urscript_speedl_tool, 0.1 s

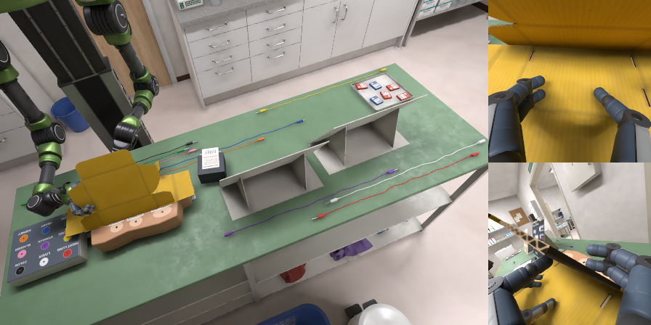R -642 881 505, 95 -2 -31, -28 31 -91, 44, tips 0 -31 129, 12 30 130, -12 29 130. L -565 972 603, 33 61 -72, -93 9 -35, 74, tips 0 46 146, 12 -45 147, -12 -45 147. Base. Camera 1078, -8 81 59, 100 9 0

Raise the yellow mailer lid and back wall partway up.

speedl(in_tool([0.098, 0.171, 0.126, -0.37, -0.65, 0.85]), a=5) # right
rq_move(167) # right
set_thumb([0.000, 0.000, 0.000]) # right
set_index([0.000, 0.000, 0.000]) # right
set_middle([0.000, 0.000, 0.000]) # right
speedl(in_tool([0.006, -0.002, 0.007, 0.00, -0.17, -0.01]), a=5) # left
rq_move(107) # left
set_thumb([0.000, 0.000, 0.000]) # left
set_index([0.000, 0.000, 0.000]) # left
set_middle([0.000, 0.000, 0.000]) # left
set_base([0.000, 0.000, 0.00])
